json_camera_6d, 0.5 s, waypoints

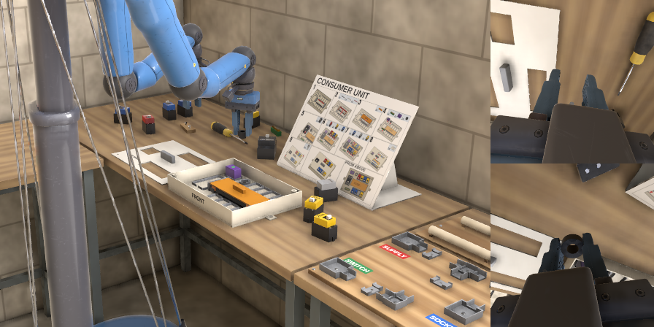R -8 -99 2375, 0 94 35, 95 11 -29, 28. L -172 -194 2537, 0 93 36, 83 -19 52, 33. Base. Camera 850, 0 -94 -35
{"right": {"position": [-0.008, -0.099, 2.375], "rotation": [0.315, -0.334, 0.888, 0.949, 0.113, -0.294], "gripper": 0.028}, "left": {"position": [-0.172, -0.194, 2.537], "rotation": [-0.552, -0.298, 0.779, 0.834, -0.195, 0.517], "gripper": 0.033}, "base": [0.000, 0.000, 0.000]}

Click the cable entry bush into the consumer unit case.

{"right": {"position": [-0.008, -0.099, 2.376], "rotation": [0.315, -0.334, 0.888, 0.949, 0.114, -0.294], "gripper": 0.000}, "left": {"position": [-0.172, -0.194, 2.538], "rotation": [-0.552, -0.298, 0.779, 0.834, -0.194, 0.517], "gripper": 0.033}, "base": [-0.007, 0.027, -0.191]}
